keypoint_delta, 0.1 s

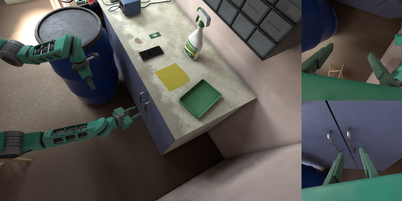R -42 878 352, 68 47 56, 64 0 -77, 43. L -298 730 474, 0 100 0, 45 0 -89, 104. Base. Camera 1106, 4 90 43, 100 -4 0

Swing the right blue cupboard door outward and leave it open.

R507506505 L500500500
